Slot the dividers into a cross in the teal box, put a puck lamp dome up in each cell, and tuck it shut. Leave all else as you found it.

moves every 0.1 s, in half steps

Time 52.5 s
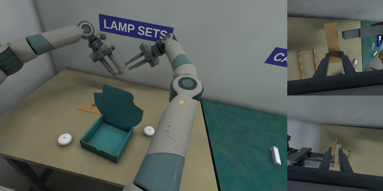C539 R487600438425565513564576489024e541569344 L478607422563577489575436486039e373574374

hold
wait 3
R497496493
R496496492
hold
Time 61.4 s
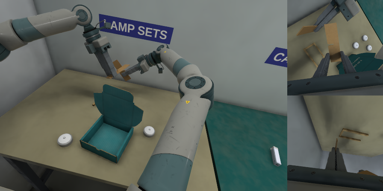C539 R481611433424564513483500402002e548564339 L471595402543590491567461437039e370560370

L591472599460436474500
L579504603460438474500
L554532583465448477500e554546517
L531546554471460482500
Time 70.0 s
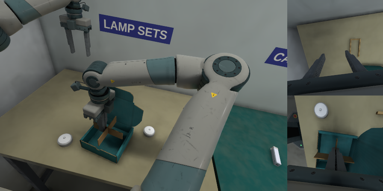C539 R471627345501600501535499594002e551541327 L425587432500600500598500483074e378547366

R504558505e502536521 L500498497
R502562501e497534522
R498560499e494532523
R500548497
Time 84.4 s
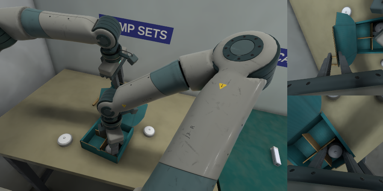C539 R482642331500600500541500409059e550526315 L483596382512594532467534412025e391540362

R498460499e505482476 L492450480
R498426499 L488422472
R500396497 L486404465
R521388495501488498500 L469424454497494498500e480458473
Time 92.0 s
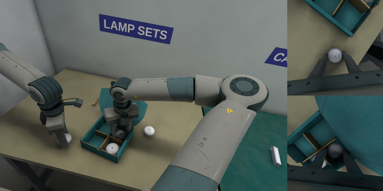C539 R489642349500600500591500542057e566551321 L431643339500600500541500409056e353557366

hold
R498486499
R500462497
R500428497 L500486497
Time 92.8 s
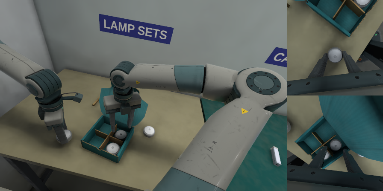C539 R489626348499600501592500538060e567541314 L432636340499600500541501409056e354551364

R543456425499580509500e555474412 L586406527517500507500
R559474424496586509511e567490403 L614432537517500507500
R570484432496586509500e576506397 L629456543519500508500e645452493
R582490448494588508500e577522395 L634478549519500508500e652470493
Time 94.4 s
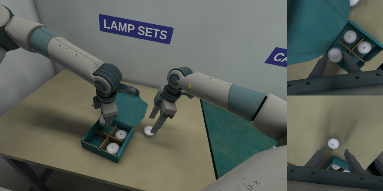C539 R524627357480598501501501400071e589550289 L471625357490597522540524412056e398540361

hold
hold
hold
R498500499
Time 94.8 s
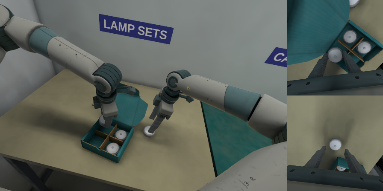C539 R523630359479598502490500400071e588551291 L471625357490597522540524412056e398540361

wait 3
R497496498
hold
hold
R496526499 L498518499
R494552498501500498500 L498536499500498500500
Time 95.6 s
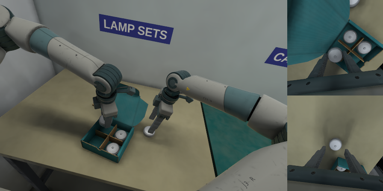C539 R523632359479598502490500400071e589552291 L471626357490597522540524412056e398540361

R494568498e509546521 L498546499
R496560499501500498497e510548520 L500542497498498499500
R498540499e508536513 L499532494491500496500
R498522499500500500497 L499522492481500492500
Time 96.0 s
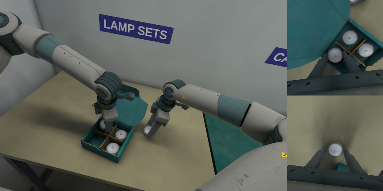C539 R523642359480598502490500400065e590558294 L472633357491598519541522411056e399544363

L497520493475500487500
R498502499500500500497 L498524496472500485500
L498532499473500486500
R500498497500500500497 L498536499478500489500
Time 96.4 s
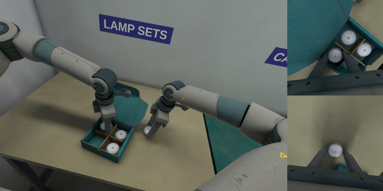C539 R523643359479598502490500400059e590559294 L471638356498600504542505409056e392552368

L500532497
R498498499500500500497 L498524499
L498512499498500499500
R498498499500500500497
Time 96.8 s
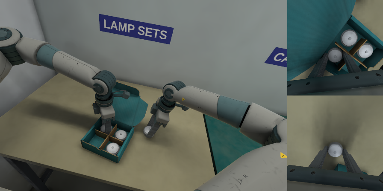C539 R523643359479598502490500400057e590559294 L472642356500600500542500409056e390558370

hold
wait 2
R497474498 L498500499500500500503
R496448492500504500500 L498496499
R488416465496518499500 L497474498
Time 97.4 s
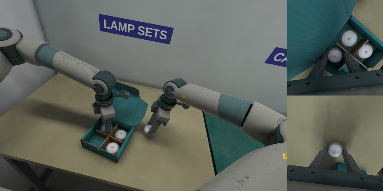C539 R523638359479598502489500401057e590558293 L472642356500600500542500409059e390558370

R478402431490534500500e501452454 L498446496
R462408392484546501500e502446445 L498410496e494454481
R445426370481552499500e499448446 L492390501500502500500e486444478
R423446364480554500500e489448463 L460390515493514503500e457458484
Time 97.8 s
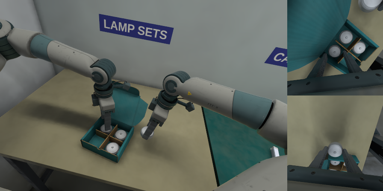C539 R518625345479598500468494405057e591550284 L471631356500600500542500409059e388552368

R401462373480554500500e473438486 L420406534487530505500e426484494
R375472399480554500500 L385434555483542507500e403514505
R356482430480554498500 L369460574481548506500e398532509
R344490467480554498500 L369478591479548505500e410542509
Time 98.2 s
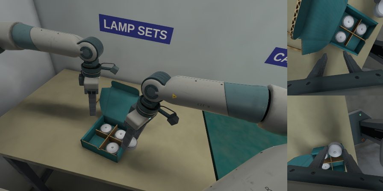C539 R497620327479598496438484423057e583538285 L454617366496600491520492402059e374551368

R338496503480554498500 L377488604478548504500
R341506537480554498500 L390492616478548504500
R351516558481554499500e346450619 L404494621478548504500e479526505
R379526559484546498500e372472600 L426496607482540502500e502508504
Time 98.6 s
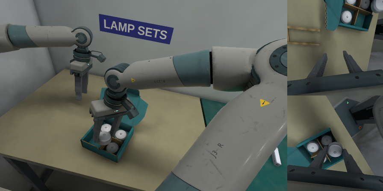C539 R472621333480598491418478447057e560524303 L436616385490597479494479402059e364558369

R415532547488536499500e405490575 L449496586487530501500e514494500
R450526528e446502548 L473496552494518501500e517494500
Re475506524 L490496525499510502500e514494500
R492504504500504503500 L499498509
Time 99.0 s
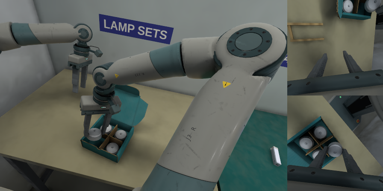C539 R464625338479597490412477458057e548522312 L431616393488596476484474405059e365557369

hold
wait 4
L501498498
hold
hold
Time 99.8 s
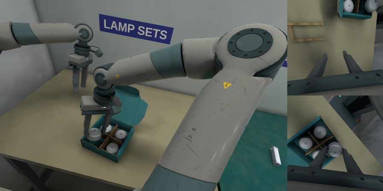C539 R464625338478597490412476459057e548522312 L432616394488596476484475405059e366557369

hold
R501520498500502500500
R503538500
R503548500
R503542500
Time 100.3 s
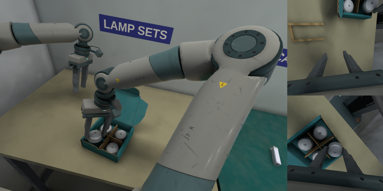C539 R464629338478597490412476459057e547524315 L432616394488596476484475405059e366557369

R501526498
R501512498
R502504504
R506502509501500498500
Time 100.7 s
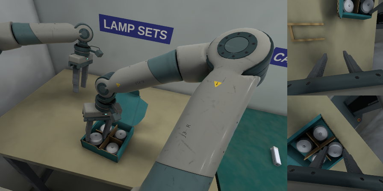C539 R464633338478597490412476460057e547525316 L432616394488596476484474405059e366557369

R506504509504500491500
R503508507508500481500
R499514502513500475500 L500498497
R498522499514500470500
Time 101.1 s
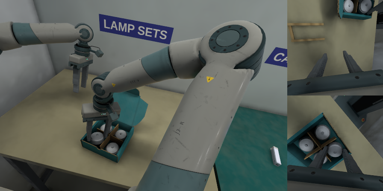C539 R465635340486599493410484459057e540521317 L432616394488596476484474405059e366557369

R500530497513500472500e393458509
R501536498511500478500e403470512
R501532498508500486500e432486513
R501526498e462498512
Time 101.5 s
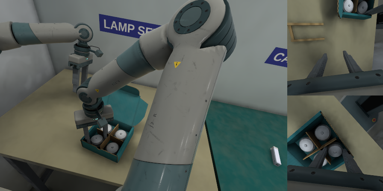C539 R465640340498600499409498458057e524515318 L432616394488596476484474405059e366557369

hold
hold
hold
R500502497500500500503 L525498486
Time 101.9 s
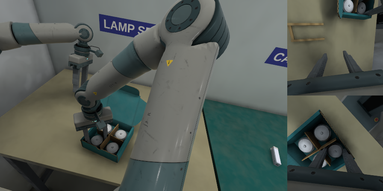C539 R465642340500600500409501458056e522515319 L432616394488596476484474405059e366557369

R501498498 L551498473503500500500
R501476498 L583498459503502500500
R501446498 L600496456503502500500e575494505
R500412497 L596496465503502500500e579492502
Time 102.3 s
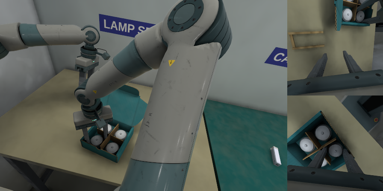C539 R465639340501600500409501459060e524514317 L442616389488597477483476405059e373556370

R506390495 L578496480
R536394481494490501500 L549498490
R572412468490480503500
R607440461488470504500e643530444
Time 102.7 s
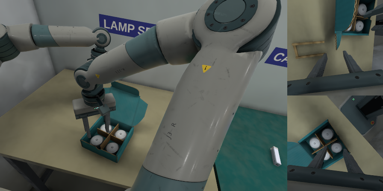C539 R470623338500600499411499455060e536512308 L452616386488597478482476404059e382555369

R627462463487468505500e651546443
R639476474487466505500e645560444
R643484489487466505500
R642490511487466505500
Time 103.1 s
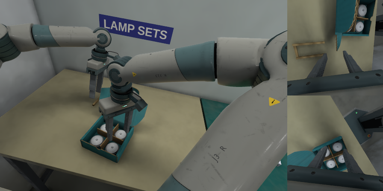C539 R491617333497600492421492439060e561520297 L453616386488597478482476404059e382555370

R637494531487466505500
R628496554487466505500e578586497
R618496576487466505500e557586521
R601496596487466505500
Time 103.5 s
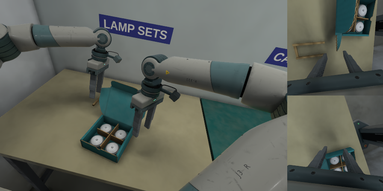C539 R512616340495598483435484426060e576534294 L453616386488597478482477404059e382555370

R582498610489468505500
R551498600491474506500
R525498582495480504500
R507498552497486500500
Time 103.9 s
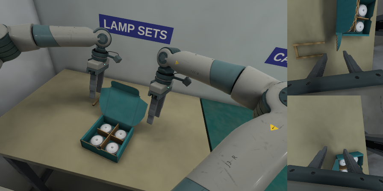C539 R523616356494597476448477418060e576542303 L453616387488597478482476404059e382555370

R500500527
hold
hold
hold
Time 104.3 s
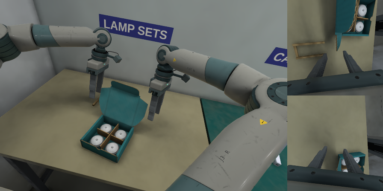C539 R524616360495597476451477416060e574542306 L453616386488597478482476404059e382555370

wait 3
R496496499 L497498498
hold
L496498499
L496498499
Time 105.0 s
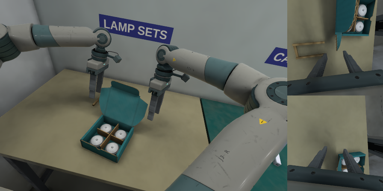C539 R523616360495597476450477416060e574542306 L453616387488597478482476404059e382555370

hold
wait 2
R502508521502502501500 L512510518501502498500
R504518540503502500500 L523518536504502498500
R496520544e480510532 L532520535
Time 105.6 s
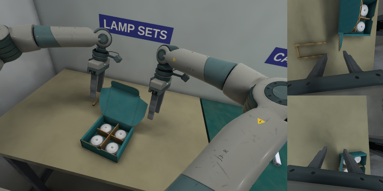C539 R524617363495597477450477416060e574543307 L454617389488597479482477404059e384556370

R485514531e477502528 L530512516
R474498506502498501500 L520498490501504498500
R470486486503494502500 L512488469501506496500
R472484477 L504484466501506496500
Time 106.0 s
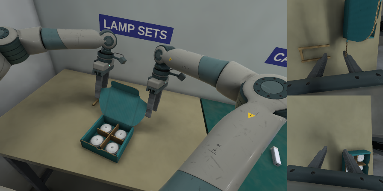C539 R521618366495597477451478416059e571543310 L458618390488597480480478405059e387557370

R475486480502494504500 L505486469499506494500
R476488485502494504500 L507488473498506496500
R475488487501494506500 L509488474496506495500
R470486486503492507500 L511488471497508493500e500492497
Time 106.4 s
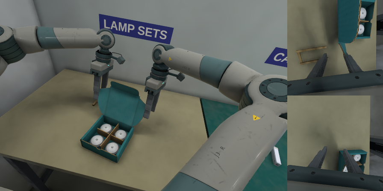C539 R519617363494597478455478414059e572542309 L458617386490597480476478405059e385557370

R464486484503492507500 L514486466497508493500e500492497
R459486485503494507500 L519486462497506493500
R454486489503494507500 L525488461497506493500
R451490497502492511500 L533490464495506489500
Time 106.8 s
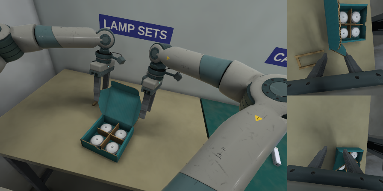C539 R513615361491597480460478411060e572542308 L461615381493597479470478407059e385555370

R447492502503490517500 L539494466492510484500
R444496499505488528500 L539498462486514475500
R443498494508486537480e526536494 L535500458479516468481
R448500487509484543500e540546485 L530500458478516462500
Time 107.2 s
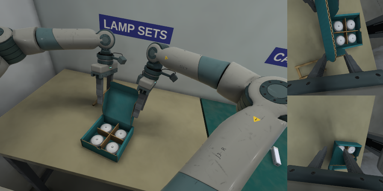C539 R506614361483597481467476409060e573545309 L467614376500597474463476410059e384559371

R454500489510488544474e546552481 L527500463479512461468
R461502497514500539500e549550473 L526504474483498461500
R471504506514514532484e545542468 L523506485490486466484
R480502508512516521500 L516504492495484477500
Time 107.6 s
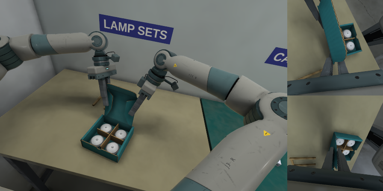C539 R498615360460591487477476406010e581552305 L472615371521591463454476414010e376567373

R488500504506512512497 L508500496
hold
R496498499502502501503 L501498498500498497500
L498498499500500497497
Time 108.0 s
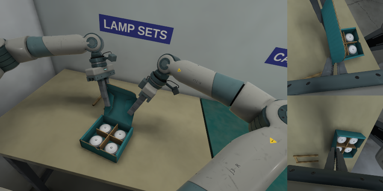C539 R497615361455589491473477406009e583553302 L473615370528589463457477413010e373569373

L498498499501500498508
R498498499500500500500 L497498498500500500500
R500498497500498497500 L497498498502502501500
R503496490500490490500 L489496495507510507500
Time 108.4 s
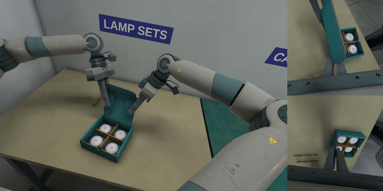C539 R497615361455589491474478406009e583553302 L473615370528589464457478413009e373569373

R508494481501484478517 L480492493514516515517e525466493
R518490478506488465500 L471490496525510523500e522442486
R524488480510500455519 L468488504536500526513
R528488488510510458500 L467490511537490524500
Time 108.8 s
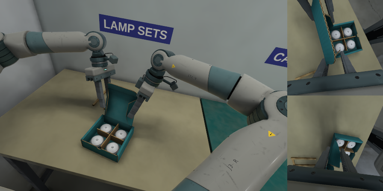C539 R500614358470595491476483404040e579547303 L470614370516595473454483413039e376562372

R531490495509514467511 L468490517530486519511
R530494499504512481500 L474494519517488514500
R527498500500506490500 L478498517
R517500497 L485498511499498504500
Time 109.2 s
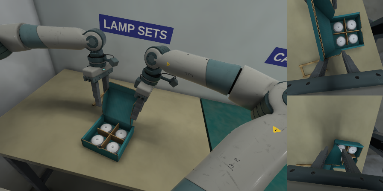C539 R505613358484599495468490406051e577542302 L465614373509599486461491408050e376555369

L489498505
R501498496498500499500
hold
hold
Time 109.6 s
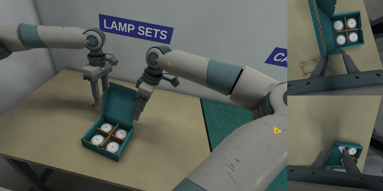C539 R506613358484599494468490406051e577542302 L464613374508599485461490409050e375555369

R498498499
R501498498500500500508 L496498499500500500508
R508498496 L489498502
R525498489 L471498509
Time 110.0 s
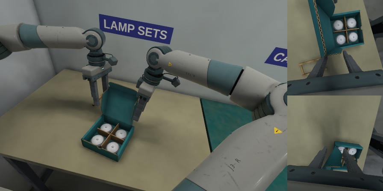C539 R507613357484599494468489406059e577542302 L463613374508599485461489409058e375555369

R546498481e529512466 L451498517
R578498477497508493500e534510456 L448476517503500500500
R612500477494522481500e528502454 L466436510506498502500
R626502482491530471500 L496400499509498504500
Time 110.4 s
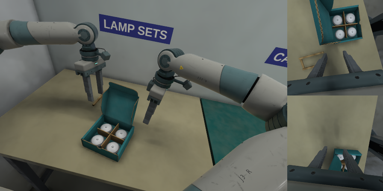C539 R520614354489599493461489408059e582543295 L457608377508599487461491408058e369554369

R615502486491530471500 L525380489511498505500e548422470
R583502490493522478500 L547378482511498505527e570418467
R547500496 L562380478511498505500e584420462
R520498497499506492500 L577396471511498505500e598432462
